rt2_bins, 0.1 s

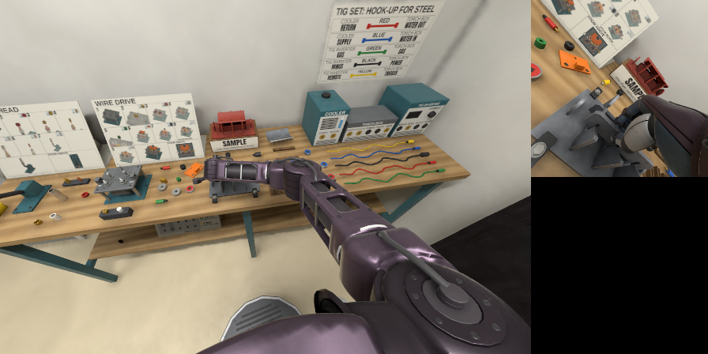R 621 -29 75, 6 -14 -99, 98 -16 9, 0, tips 12 34 103, 19 45 105, 5 46 105, -8 36 47, -18 35 43. Base. Head -19 50. Camera 125 -27 637, 61 -21 -77, -33 -94 0

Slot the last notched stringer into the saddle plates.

0 127 128 126 128 128 128 255 128 128 128 128 128 128 128 128 128 128 128 128 128 128 128 128 128 128 128 128
